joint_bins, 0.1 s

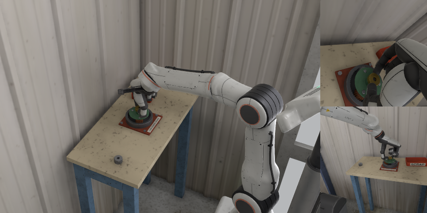R joints 18 3 107 -42 48 37, 594 -229 800, -1 0 -100, 64 -77 -1, 10, tips 25 44 153, 26 89 155, 9 62 91, -14 58 81, -31 59 73. Torso joints 229. Camera 17 874 1880, 31 -70 -65, -91 -42 2

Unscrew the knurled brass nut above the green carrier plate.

134 127 128 154 120 90 0 128 128 128 128 128 128 128 128 128 128 128 128 128 128 128 128
